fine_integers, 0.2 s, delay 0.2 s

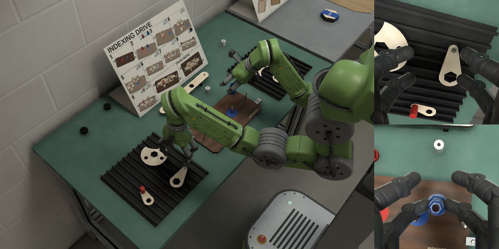R 504 11 109, 51 5 -86, 11 -99 1, 34, tips 18 -25 146, 18 25 147, -18 14 144, -18 -16 145. L 445 369 86, 1 0 -100, -98 -21 -1, 53, tips 18 34 147, 18 -34 147, -18 -34 147, -18 34 147. Base. Camera -50 881 1114, 42 -47 -78, -75 -66 0
50389,1055,10916,-30038,-1648,-8268,3404,1842,-2501,14646,1842,2504,14686,-1842,1440,14414,-1842,-1556,14478,44485,36908,8644,-24359,19729,-47,5250,1842,3424,14676,1842,-3427,14651,-1842,-3426,14651,-1842,3422,14651,0,0,0

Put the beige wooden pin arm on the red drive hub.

50628,929,10814,-30057,-1638,-8244,3399,1842,-2515,14649,1842,2507,14608,-1842,273,13908,-1842,-285,13914,44711,36785,8553,-24368,19747,-36,5269,1842,3411,14674,1842,-3483,14691,-1842,-3483,14691,-1842,3480,14691,-3948,3584,-23
